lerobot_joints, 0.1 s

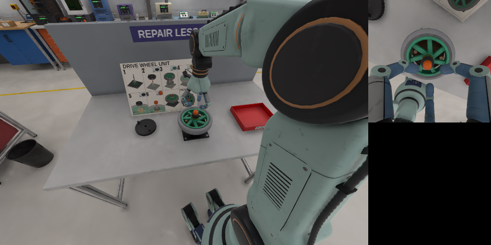R joints 11 3 96 3 71 97, 418 -78 178, 0 0 -100, -32 -95 0, 47, tips 0 -32 132, 27 16 133, -27 16 133. Torso joints 158. Base. Camera 51 175 556, 59 -30 -75, -45 -89 0
{"j1.pos": 11.3, "j2.pos": 2.6, "j3.pos": 95.9, "j4.pos": 2.5, "j5.pos": 70.7, "j6.pos": 97.1, "grip.pos": 33, "thumb_x.pos": 0.0, "thumb_y.pos": -31.7, "thumb_z.pos": 132.4, "index_x.pos": 27.2, "index_y.pos": 15.9, "index_z.pos": 132.6, "middle_x.pos": -27.2, "middle_y.pos": 15.9, "middle_z.pos": 132.5, "t1.pos": 158.2, "forward.pos": 0.0, "left.pos": 0.0, "turn_left.pos": 0.0}

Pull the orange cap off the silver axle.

{"j1.pos": 11.1, "j2.pos": 2.6, "j3.pos": 96.8, "j4.pos": 2.5, "j5.pos": 69.8, "j6.pos": 97.2, "grip.pos": 33, "thumb_x.pos": 0.0, "thumb_y.pos": -31.6, "thumb_z.pos": 132.3, "index_x.pos": 27.1, "index_y.pos": 16.2, "index_z.pos": 132.3, "middle_x.pos": -27.1, "middle_y.pos": 16.3, "middle_z.pos": 132.3, "t1.pos": 158.2, "forward.pos": 0.0, "left.pos": 0.0, "turn_left.pos": 0.0}
